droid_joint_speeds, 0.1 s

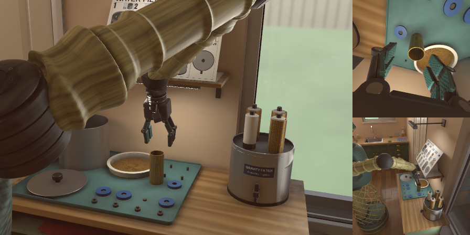R joints 119 29 42 104 -85 -46 62, 795 -129 190, 26 2 -97, -9 100 0, 70. Torso joints 729. Base. Camera -293 -593 631, 89 33 -30, 36 -93 3

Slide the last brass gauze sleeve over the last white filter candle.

[-0.17, -0.14, -0.02, -0.12, -0.10, 0.11, 0.12, 0.37, 0.003, 0.000, 0.000, 0.00]
